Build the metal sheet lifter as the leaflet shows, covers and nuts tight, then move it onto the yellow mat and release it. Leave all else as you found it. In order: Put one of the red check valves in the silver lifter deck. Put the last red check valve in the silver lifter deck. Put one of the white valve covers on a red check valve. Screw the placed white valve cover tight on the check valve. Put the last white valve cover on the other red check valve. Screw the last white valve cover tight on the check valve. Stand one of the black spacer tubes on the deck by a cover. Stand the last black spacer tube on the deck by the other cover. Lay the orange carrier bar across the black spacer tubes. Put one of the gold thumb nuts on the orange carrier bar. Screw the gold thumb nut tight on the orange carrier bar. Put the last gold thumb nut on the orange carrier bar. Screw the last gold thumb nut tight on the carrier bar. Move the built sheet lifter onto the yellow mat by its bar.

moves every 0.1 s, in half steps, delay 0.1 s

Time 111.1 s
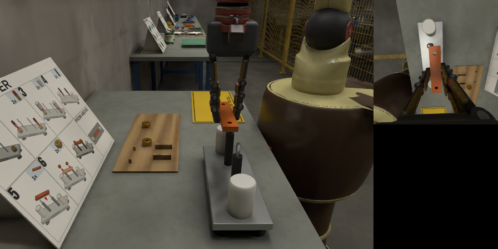C524 R522553386499600502400499500029e580421446

R514520491
R504506499
hold
hold
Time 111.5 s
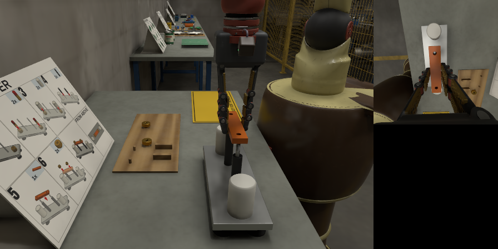C524 R524557384500600501400500500029e580422443

R502500502
R502502502
R502504502
R501506504
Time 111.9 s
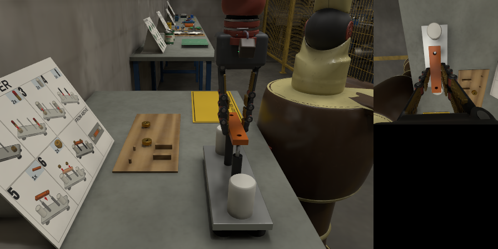C524 R525558384500600501400500500029e579423443

R501508504
R501508504
R502504502
hold
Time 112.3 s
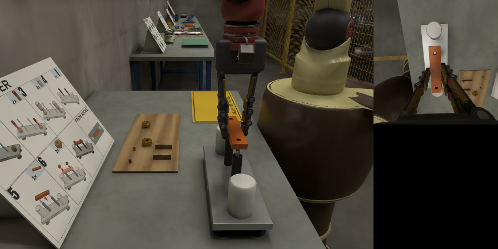C524 R524560384500600501400500500029e578423442

hold
hold
R501508504
R501520504
R501526504
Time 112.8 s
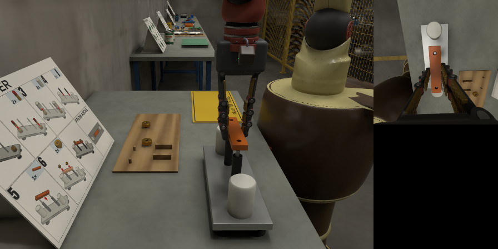C524 R525561384500600501400500500029e578424441

R500520502500498502514
R503510503
hold
hold
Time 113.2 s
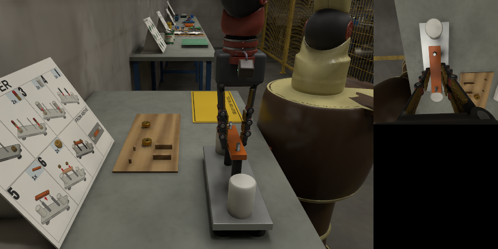C524 R524566384500600501400500499029e576425439

hold
hold
hold
hold
